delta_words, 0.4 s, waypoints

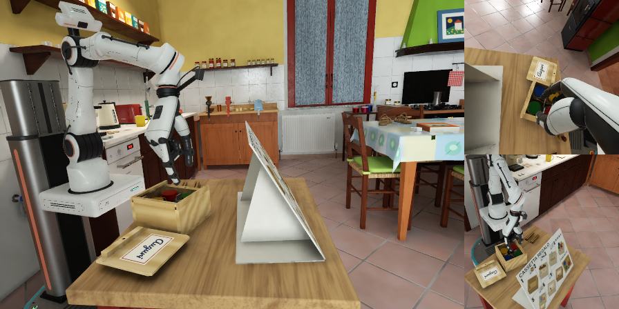R -139 190 759, 37 88 29, -53 46 -71, 9, tips 25 72 170, 32 142 177, 9 62 105, -14 57 94, -30 56 84. Base. Camera 1122, -1 23 97, 100 6 0

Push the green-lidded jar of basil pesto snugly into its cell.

R right 15 down 14 near 3 ccw 10 tipright 3 open 1t500500500i500500500m500500500r500500499l500500499
